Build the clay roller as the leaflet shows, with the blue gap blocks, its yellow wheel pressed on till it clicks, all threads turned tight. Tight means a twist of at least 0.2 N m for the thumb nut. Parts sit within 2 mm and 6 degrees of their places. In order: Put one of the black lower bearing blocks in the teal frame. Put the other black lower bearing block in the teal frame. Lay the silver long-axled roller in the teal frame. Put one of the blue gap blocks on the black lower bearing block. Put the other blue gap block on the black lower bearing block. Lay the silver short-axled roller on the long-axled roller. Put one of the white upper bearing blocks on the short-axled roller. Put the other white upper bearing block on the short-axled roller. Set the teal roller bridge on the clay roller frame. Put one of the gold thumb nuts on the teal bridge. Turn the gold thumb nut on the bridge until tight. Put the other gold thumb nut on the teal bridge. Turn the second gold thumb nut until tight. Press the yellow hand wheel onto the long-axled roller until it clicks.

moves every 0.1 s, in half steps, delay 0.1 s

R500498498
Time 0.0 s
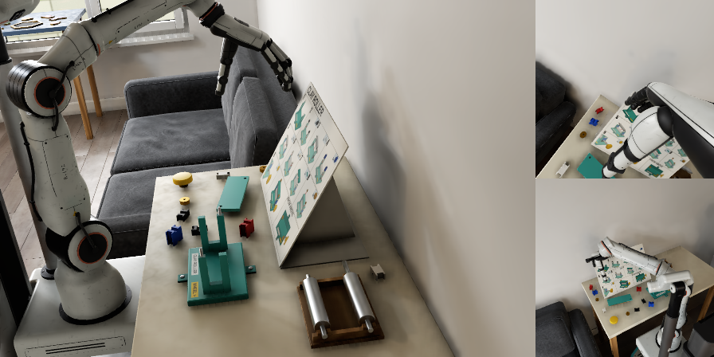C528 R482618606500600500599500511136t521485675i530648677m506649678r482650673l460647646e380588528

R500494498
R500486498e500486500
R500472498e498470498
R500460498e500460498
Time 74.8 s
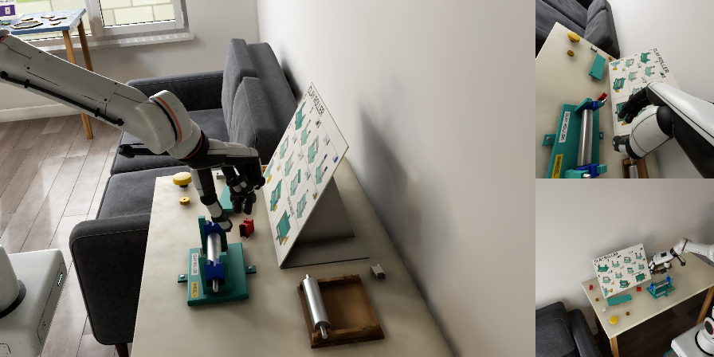C528 R474651500518598496546495588042t521535676i533598678m509598678r486558593l470555585e354554486

R538514454501536504500
R537514455503536504500
R537514455503534504500
R538514454501534506500
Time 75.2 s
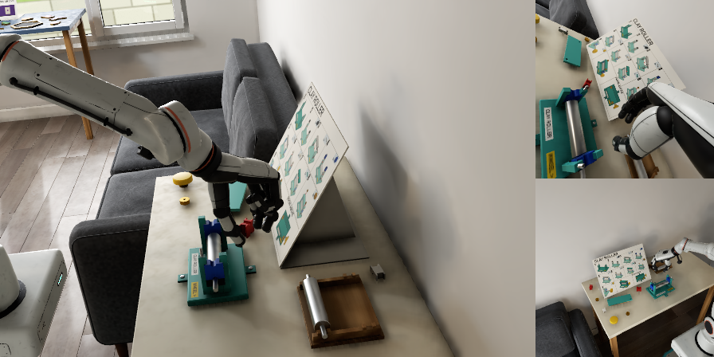C528 R482654490512599495569496572042t521535676i533598678m509598678r486558593l470555585e359555485

R538516454501536506500
R539516456501536504500
R538518454502536502500
R538522454502534502500
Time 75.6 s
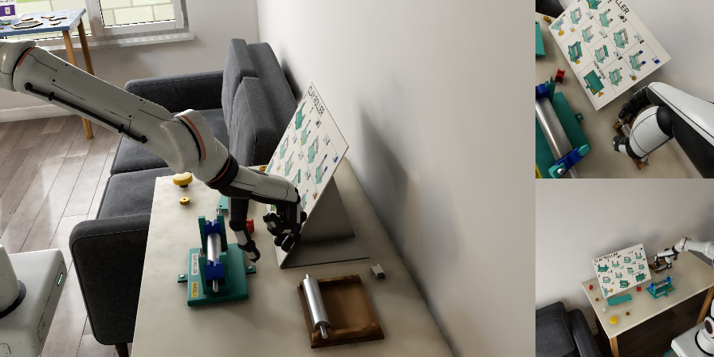C528 R490658480505600495586498551042t521535676i533598678m509598678r486558593l470555585e366557483

R540524452502534502500
R542526452504534501500
R542524452504534501500
R539524456502532502500
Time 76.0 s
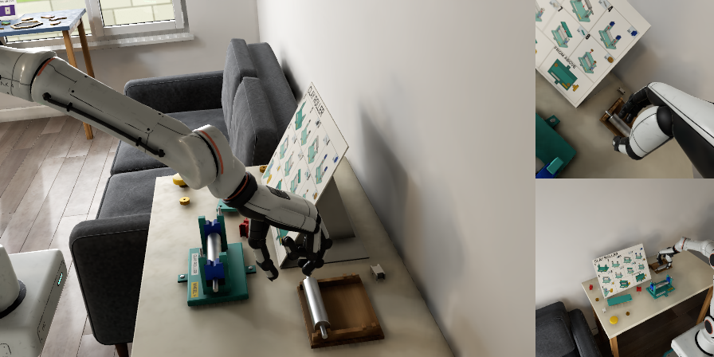C528 R499664469501600498596500527042t521535676i533598678m509598678r486558593l470555585e374561480

R528518466502524500500
R516510479500516498500
R508504488
R503502495500504498500
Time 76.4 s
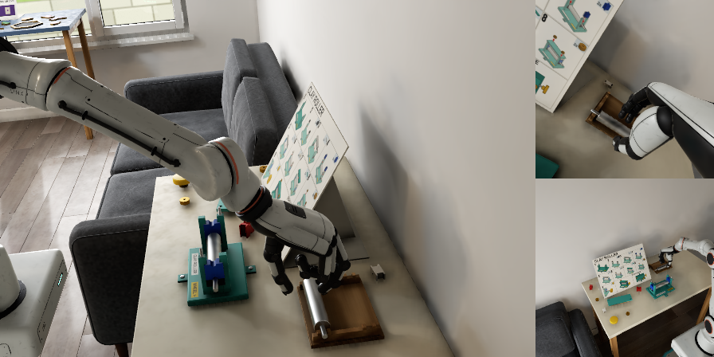C528 R505667463500600500599500511042t521535676i533598678m509598678r486558593l470555585e380564478

hold
hold
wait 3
R498500502
hold
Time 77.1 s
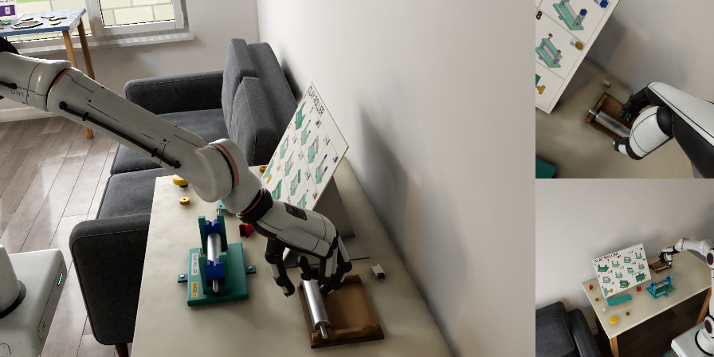C528 R506667462500600500599500510042t521535676i533598678m509598678r486558593l470555585e380564478

hold
hold
R511512502
R523528504
